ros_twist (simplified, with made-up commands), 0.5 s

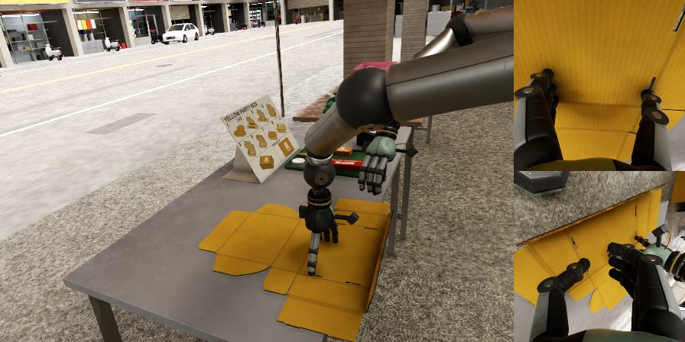R 466 -132 135, 10 55 -83, 15 82 56, 28, tips 0 -24 144, 23 21 147, 0 22 146, -23 22 146. L 566 52 17, 2 -1 -100, -3 100 -1, 126, tips 0 76 145, 23 -74 146, 0 -74 147, -23 -74 147. Base. Camera 297 831 614, 45 -80 -39, -89 -45 -9

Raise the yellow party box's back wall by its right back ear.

right_twist: {linear: {x: 0.179, y: -0.119, z: -0.058}, angular: {x: 0.13, y: -0.01, z: 0.34}}
right_gripper: {position: 0.027}
right_thumb: {thumb_x: 0.000, thumb_y: 0.001, thumb_z: 0.000}
right_index: {index_x: 0.000, index_y: 0.001, index_z: 0.000}
right_middle: {middle_x: 0.000, middle_y: 0.001, middle_z: 0.000}
right_ring: {ring_x: 0.000, ring_y: 0.001, ring_z: 0.000}
left_twist: {linear: {x: 0.000, y: 0.000, z: 0.000}, angular: {x: 0.00, y: 0.00, z: 0.00}}
left_gripper: {position: 0.126}
left_thumb: {thumb_x: 0.000, thumb_y: 0.000, thumb_z: 0.000}
left_index: {index_x: 0.000, index_y: 0.000, index_z: 0.000}
left_middle: {middle_x: 0.000, middle_y: 0.000, middle_z: 0.000}
left_ring: {ring_x: 0.000, ring_y: 0.000, ring_z: 0.000}
cmd_vel: {linear: {x: 0.000, y: 0.000}, angular: {z: 0.000}}
